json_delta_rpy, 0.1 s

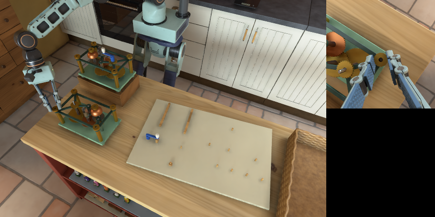R 755 -120 963, 24 25 -94, 72 -70 0, 25. Base. Camera 1120 558 1703, -58 -26 -77, -42 91 1

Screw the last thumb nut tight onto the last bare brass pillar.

{"arm": {"position": {"x": -0.8, "y": 1.0, "z": 0.0}, "rotation": {"roll": -0.2, "pitch": -0.2, "yaw": -10.9}, "grip": 0.11}}
